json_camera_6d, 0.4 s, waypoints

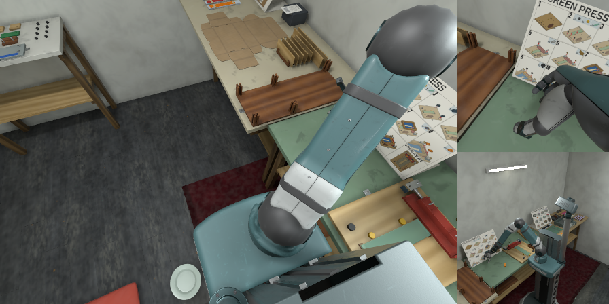R 440 -164 848, -23 14 96, 94 -22 26, 44, tips 15 6 124, 15 87 125, 6 43 74. Base. Camera 766, 0 -50 -87
{"arm": {"position": [0.440, -0.164, 0.848], "rotation": [-0.250, -0.965, 0.081, 0.940, -0.222, 0.259], "gripper": 0.044, "thumb": [0.015, 0.006, 0.124], "index": [0.015, 0.087, 0.125], "middle": [0.006, 0.043, 0.074]}, "base": [0.000, 0.000, 0.000]}

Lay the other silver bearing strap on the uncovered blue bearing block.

{"arm": {"position": [0.441, -0.163, 0.846], "rotation": [-0.250, -0.965, 0.077, 0.939, -0.223, 0.261], "gripper": 0.044, "thumb": [0.015, 0.006, 0.124], "index": [0.015, 0.087, 0.125], "middle": [0.007, 0.044, 0.074]}, "base": [0.001, 0.000, -0.040]}
